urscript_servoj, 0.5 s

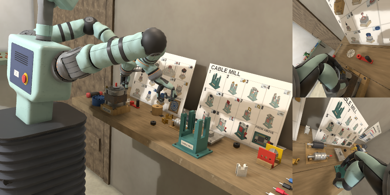R joints 115 87 -116 131 -146 98 -88, 432 -343 153, 0 0 -100, 60 -80 0, 9, tips 14 24 91, 14 55 92, 5 36 62. L joints 118 13 -105 82 -119 116 -64, 454 -21 122, 0 0 -100, -36 -93 0, 2, tips 15 -27 90, 16 -48 92, 5 -36 62. Torso joints 252. Base. Camera -533 -1280 612, 64 70 -32, 75 -66 6
servoj([2.0118, 1.5130, -2.0252, 2.2796, -2.5446, 1.7186, -1.5324]) # right
rq_move(227) # right
set_thumb([0.014, 0.024, 0.091]) # right
set_index([0.014, 0.055, 0.092]) # right
set_middle([0.005, 0.036, 0.062]) # right
servoj([2.0641, 0.2303, -1.8250, 1.4367, -2.0757, 2.0217, -1.1193]) # left
rq_move(248) # left
set_thumb([0.015, -0.027, 0.090]) # left
set_index([0.016, -0.048, 0.092]) # left
set_middle([0.005, -0.036, 0.062]) # left
set_torso([0.252])
set_base([0.000, 0.000, 0.0000])

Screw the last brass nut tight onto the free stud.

servoj([2.0130, 1.5135, -2.0246, 2.2778, -2.5429, 1.7185, -1.5348]) # right
rq_move(226) # right
set_index([0.015, 0.055, 0.091]) # right
set_middle([0.005, 0.037, 0.062]) # right
servoj([2.0689, 0.2774, -1.8180, 1.5442, -2.1401, 1.9292, -1.1718]) # left
rq_move(255) # left
set_thumb([0.018, -0.049, 0.077]) # left
set_index([0.020, -0.027, 0.076]) # left
set_middle([0.005, -0.036, 0.057]) # left
